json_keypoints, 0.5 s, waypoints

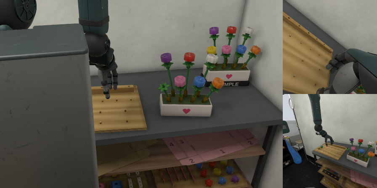R 432 -224 165, -7 -7 -99, 91 -42 -3, 50, tips 15 14 125, 24 79 125, 6 79 126. Base. Camera -433 -96 669, 83 -23 -51, -26 -97 2
{"arm": {"points": [440.5, -215.4, 284.3, 400.5, -209.7, 166.0, 464.3, -239.1, 163.8], "thumb": [15.1, 14.0, 124.5], "index": [24.0, 79.3, 125.2], "middle": [6.3, 79.4, 125.7]}, "base": [0.0, 0.0, 0.000]}

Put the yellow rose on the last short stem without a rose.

{"arm": {"points": [463.5, -44.7, 244.0, 433.6, -81.2, 128.1, 503.5, -70.6, 128.3], "thumb": [14.7, 13.4, 124.5], "index": [24.0, 79.0, 125.0], "middle": [6.3, 80.1, 125.6]}}
